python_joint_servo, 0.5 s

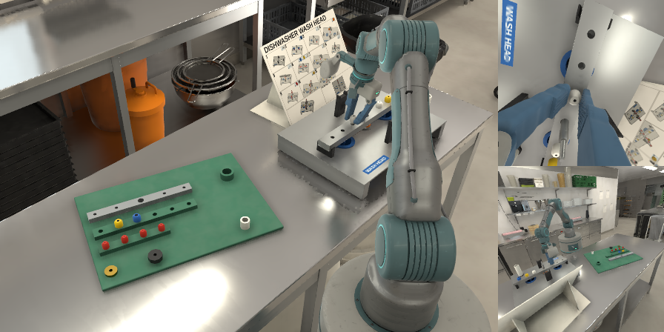R joints 27 46 76 7 53 39, 648 -291 138, 11 4 -99, 93 33 12, 20. Torso joints 278. Base. Camera -420 552 1041, 70 -32 -64, -42 -91 1
arm.servo_j([0.474, 0.809, 1.330, 0.115, 0.920, 0.688])
arm.gripper.move(0.020)
torso.move(0.278)
base.move(0.000, 0.000, 0.000)

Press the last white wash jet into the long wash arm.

arm.servo_j([0.474, 0.827, 1.336, 0.117, 0.895, 0.684])
arm.gripper.move(0.000)
